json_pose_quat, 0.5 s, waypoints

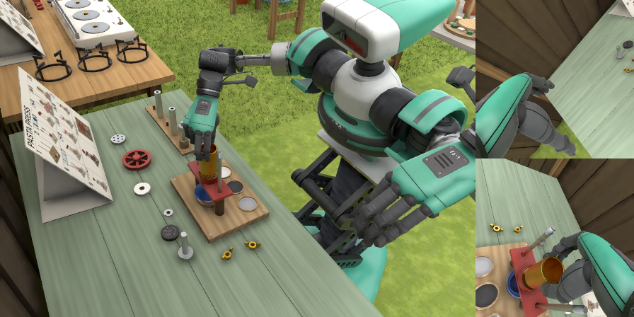R 512 -92 968, 1 0 -100, 71 70 1, 43, tips 15 17 124, 24 75 126, 6 74 125, -10 43 56, -22 41 51. L 459 398 1185, 0 0 -100, -95 30 0, 96, tips 15 12 123, 21 -106 124, 4 -106 125, -13 -107 122, -28 -104 102. Base. Camera 836 561 1592, -40 -63 -67, -86 51 3
{"right": {"position": [0.512, -0.092, 0.968], "rotation": [0.005, 0.384, 0.923, 0.004], "gripper": 0.043, "thumb": [0.015, 0.017, 0.124], "index": [0.024, 0.075, 0.126], "middle": [0.006, 0.074, 0.125], "ring": [-0.010, 0.043, 0.056], "little": [-0.022, 0.041, 0.051]}, "left": {"position": [0.459, 0.398, 1.185], "rotation": [0.001, 0.591, -0.807, 0.001], "gripper": 0.096, "thumb": [0.015, 0.012, 0.123], "index": [0.021, -0.106, 0.124], "middle": [0.004, -0.106, 0.125], "ring": [-0.013, -0.107, 0.122], "little": [-0.028, -0.104, 0.102]}, "base": [0.000, 0.000, 0.000]}

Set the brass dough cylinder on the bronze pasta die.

{"right": {"position": [0.511, -0.091, 0.961], "rotation": [0.001, 0.385, 0.923, -0.001], "gripper": 0.028, "thumb": [0.016, 0.032, 0.122], "index": [0.023, 0.066, 0.124], "middle": [0.006, 0.068, 0.124], "little": [-0.021, 0.041, 0.052]}, "left": {"position": [0.459, 0.398, 1.186], "rotation": [-0.002, 0.591, -0.807, -0.002]}}
